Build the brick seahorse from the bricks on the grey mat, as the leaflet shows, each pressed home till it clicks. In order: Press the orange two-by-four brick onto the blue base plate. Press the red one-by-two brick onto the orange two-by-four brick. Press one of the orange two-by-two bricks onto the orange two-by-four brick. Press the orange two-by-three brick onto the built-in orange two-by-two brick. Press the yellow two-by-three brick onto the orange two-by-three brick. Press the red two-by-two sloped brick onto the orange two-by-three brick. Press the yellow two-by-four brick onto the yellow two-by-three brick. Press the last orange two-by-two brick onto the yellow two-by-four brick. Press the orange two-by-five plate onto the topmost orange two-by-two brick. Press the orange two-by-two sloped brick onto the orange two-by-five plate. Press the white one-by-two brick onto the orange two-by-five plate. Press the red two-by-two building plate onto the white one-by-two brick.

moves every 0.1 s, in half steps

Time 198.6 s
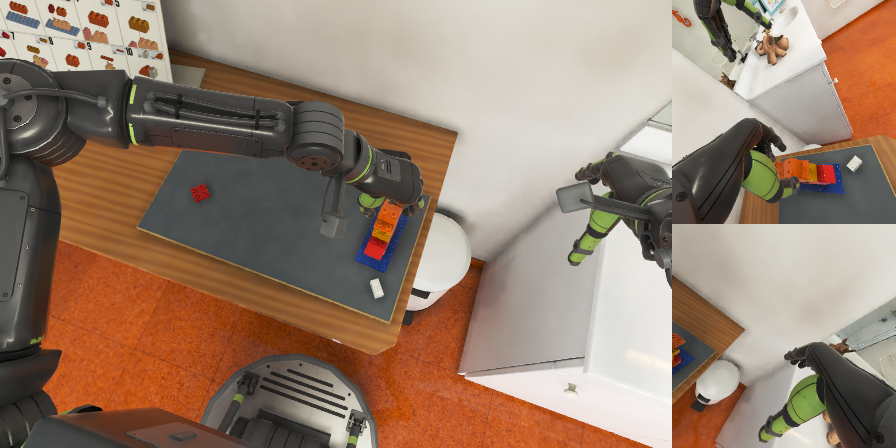C569 R577625303500600500531500595096t515488623i521606624m504606625r487607622l472604602e596622224 L520656315501600500400501492026t515482624i515425625m507457574r490461565l479461559e422591314

L492500475498442500500r500499501
L490504475498444500500e522446474
L490506473500440500500e518492495
L490510471500430500500e525518506
L490514469500426498500
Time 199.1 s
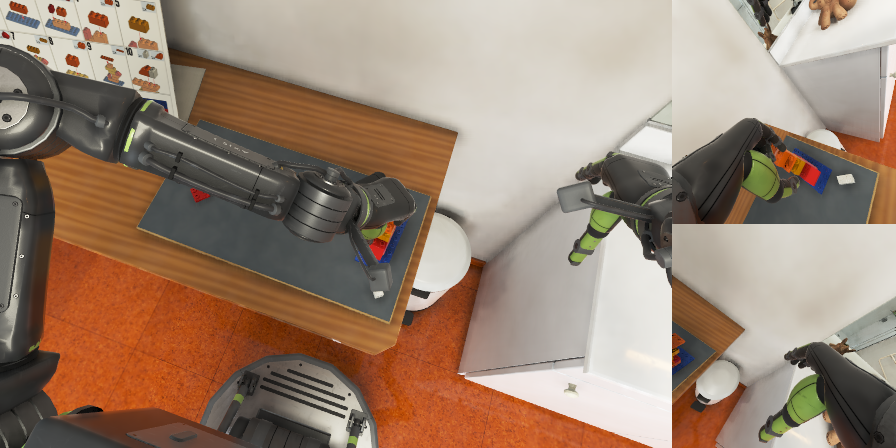C569 R577625303500600500531500595096t515488623i521606624m504606625r487607622l472604602e596622224 L518658308501600500421500439026t515482624i515425625m507457574r490460566l479461560e427581310

L491518467500424500500
L491524463500422500500e579498478
L489526463500422500500e580508478
L487532465498422500500e574548492
L487540463498422500500e569594507
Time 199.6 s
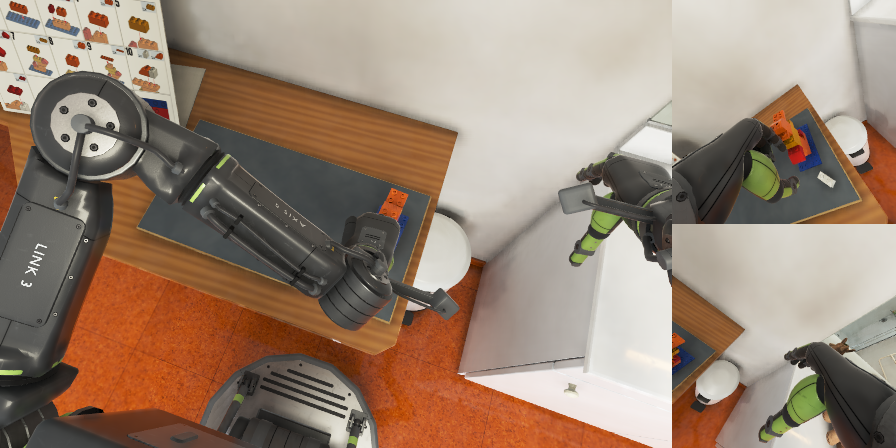C569 R578625303500600500531500595096t515488623i521606624m504606625r487607622l472604602e596622224 L516666299501600500480500402026t515482624i515425625m507457574r490460566l479461560e445585306

L487552463498424502500e563620507
L487562465498426502500e556636500
Re502498496 L490566469498444500500e540630493
L492566477500470500500e517610493
L493556487500488500500e507584491
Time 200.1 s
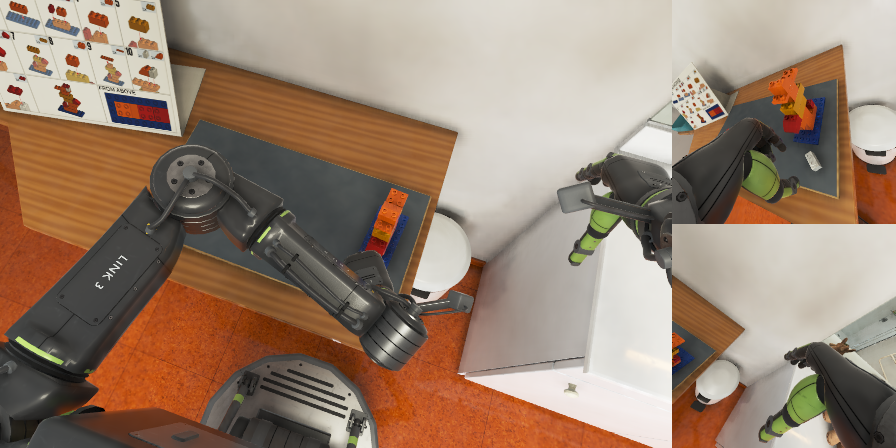C569 R578625303500600500531500595096t515488623i521606624m504606625r487607622l472604602e596622224 L513682292501600499528499404026t515482624i515425625m507457574r490460566l479461560e457617306

L495538492500496500500e502550494
L496520496e500528496
L498508498
hold
hold
L498498500502500500500
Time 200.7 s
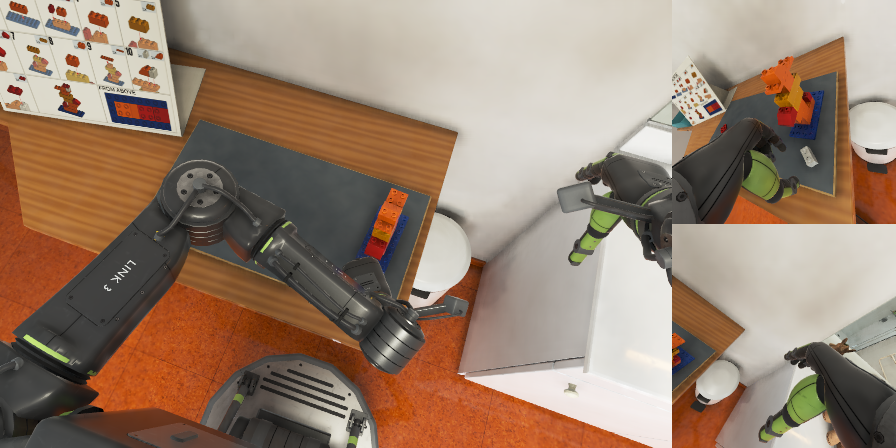C569 R577625303500600500531500595096t515488623i521606624m504606625r487607622l472604602e596621224 L513687291500600499529499404026t515482624i515425625m507457574r490460566l479461560e457625305

L496508502508500497500
L496518502514500497500e504524494
L496524502514500497500e503540490
L500526504512500497500e501544488
Re498504502 L506526504508500497500e503536488
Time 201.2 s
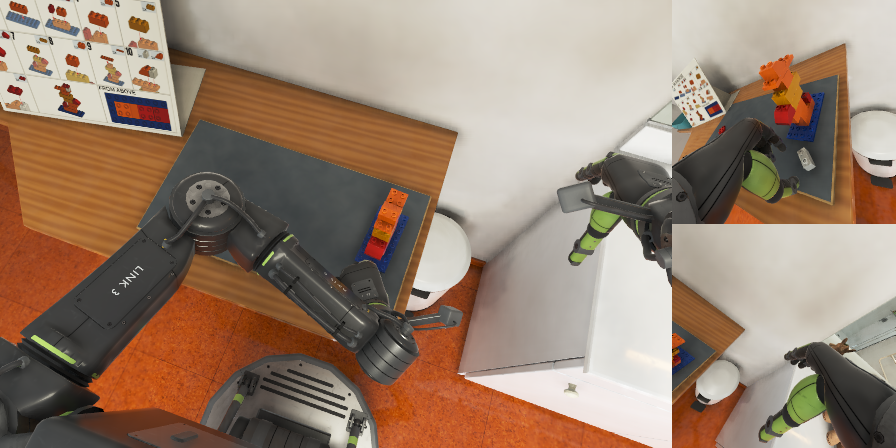C569 R577625303500600500531500595096t515488623i521606624m504606625r487607622l472604602e596621224 L513692292502600509529508405026t515482624i515425625m507457574r490460566l479461560e457631304

L512522503e505530488
L516518505e507524487
L516512505e509520487
L514508503e507518489
L510504503e503516492
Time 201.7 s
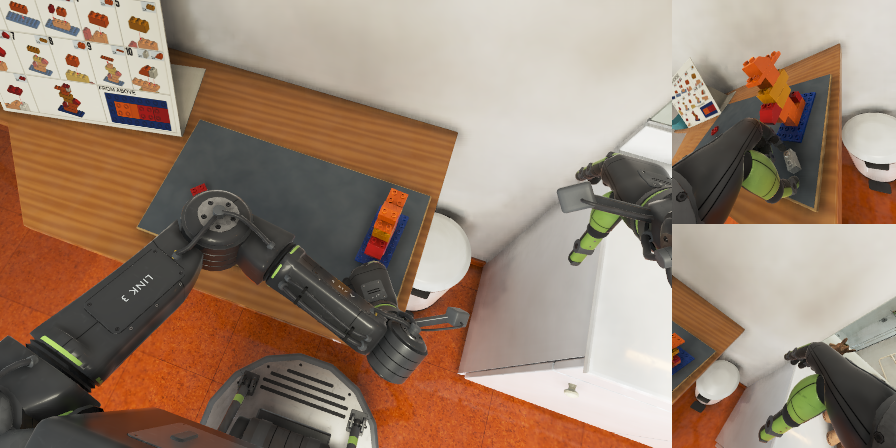C569 R578625303500600500531500595096t515488623i521606624m504606625r487607622l472604602e596622224 L518697294503599510529509405026t515482624i515425625m507457574r490460566l479461560e458638301

hold
hold
hold
L502502500t500495500i500505500
L504504502e505512492
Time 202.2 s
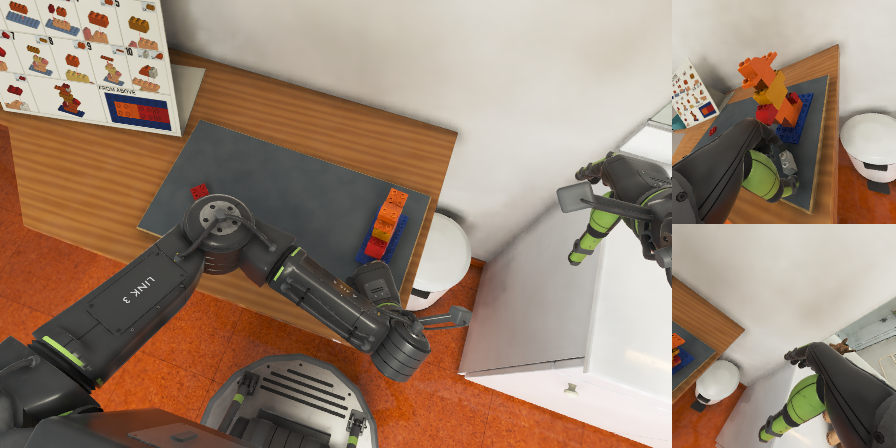C569 R577625303500600500531500595096t515488623i521606624m504606625r487607622l472604602e596622224 L519697294503599510529509405022t515479624i515427625m507457574r490460566l479461560e459639300

L502502500t500495500i500505500e502514494
Lt500496500i500505500
Lt500496500i500505500
Lt500496500i501500500
Lt500495499i501505499l500500499
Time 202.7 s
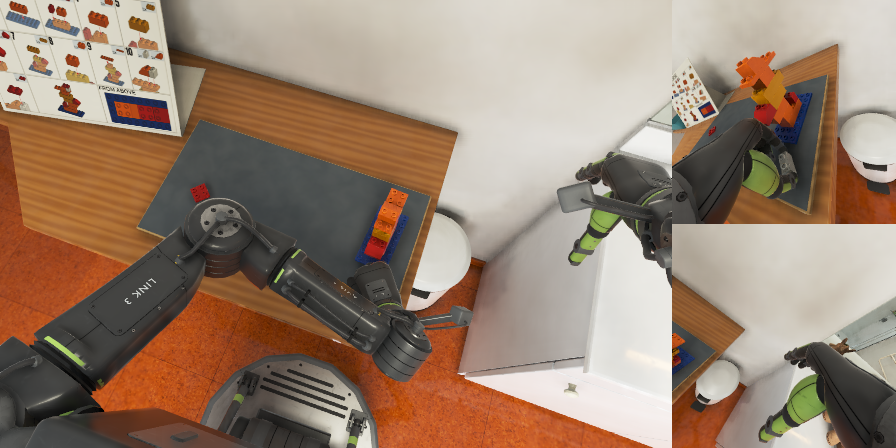C569 R577625303500600500531500595096t515488623i521606624m504606625r487607622l472604602e596622224 L519698294503599510529509405016t515475625i515430626m507456574r490460566l479461560e458641299

Lt501489497i502512497m500500497r500500497l500500497
L496490496t501485496i502518495l501500497
L494482494m500500497r500500497l501499497
L491472489t502484495i502517495m500500497r500500497l501499497e502480506
L487466483m500500497e511462507
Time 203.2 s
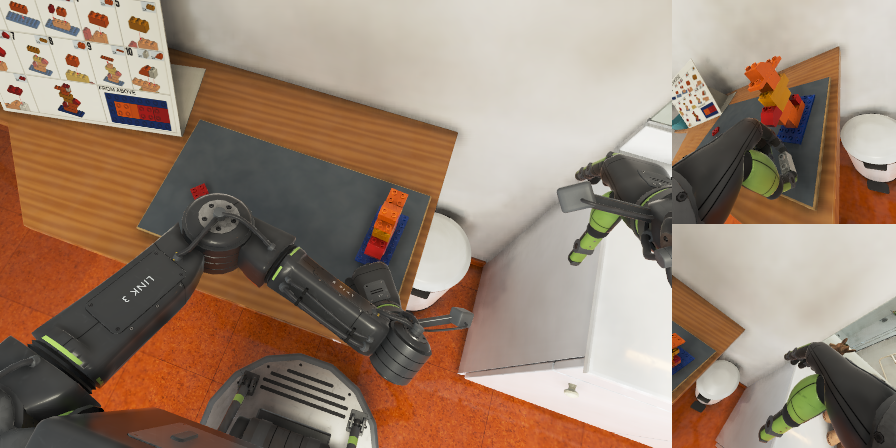C569 R577625303500600500531500595096t515488623i521606624m504606625r487607622l472604602e596622224 L518693293503599510529509405014t515474624i515433625m507456569r490460561l479460555e458639300

L484466481m500500497r500500497l500500498e511454509
L487470483e509460507
L491482491t501484496m500500497r500499497l500500498e506474504
L496492496e504492500
Lm500500497l500499498
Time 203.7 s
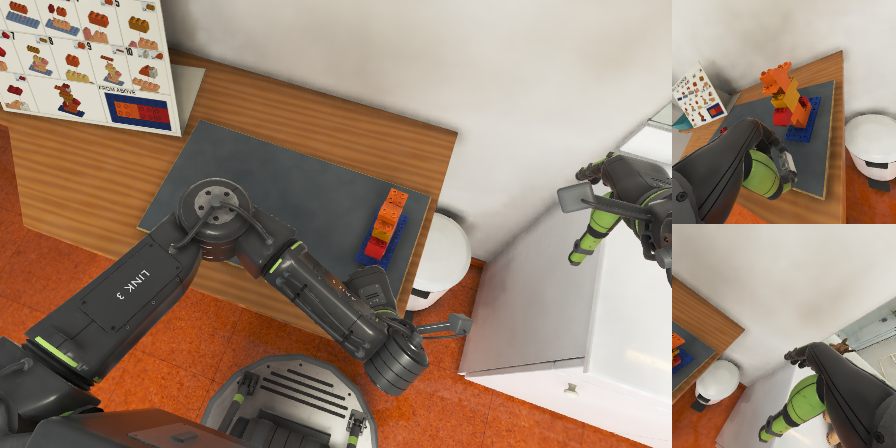C569 R577625303500600500531500595096t515488623i521606624m504606625r487607622l472604602e596622224 L516689290503599510529509405014t515474624i515433625m507456565r490459557l479460552e460630302

Lm500499498r499499499
hold
hold
Lm500499499r500499499l500499499
L500500498
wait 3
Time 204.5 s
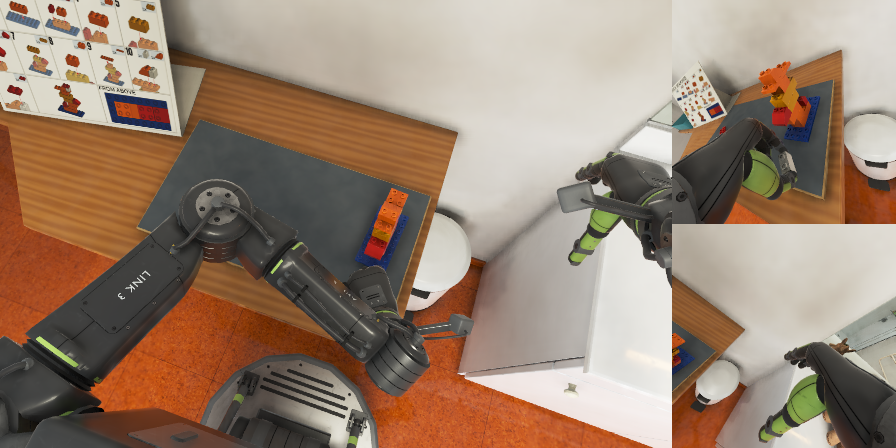C569 R577625303500600500531500595096t515488623i521606624m504606625r487607622l472604602e596622224 L516689290503599510529509405015t515474624i515433625m507455562r490458556l478458550e460631302

L496482502500514500500e489494509
L496466506500532500500e472492520
L497456514500552500500e452492530
L500452520500568500500e435482539
L500452524500576498500
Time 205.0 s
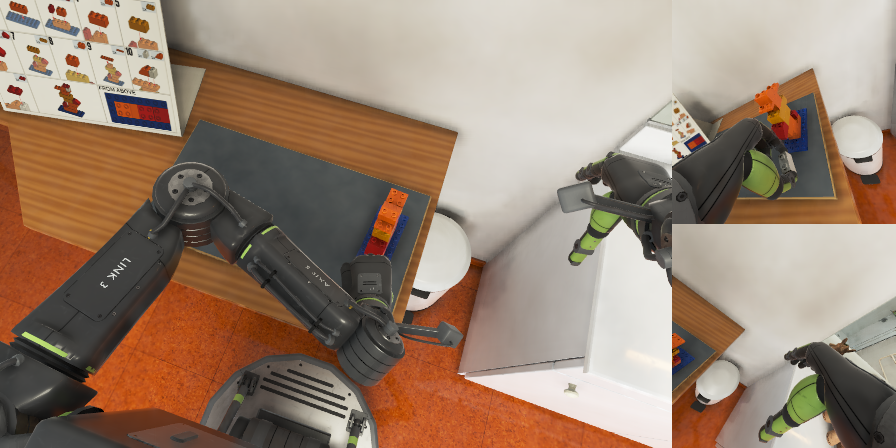C569 R577625303500600500531500595096t515488623i521606624m504606625r487607622l472604602e596622224 L517681293506599508493509401015t515474624i515433625m507455562r490458556l478458550e450628308

L498456524500576500500
L500456526500578500500e406462535
L500458526500578500500
L500460528500578500500
L500464528498578500500
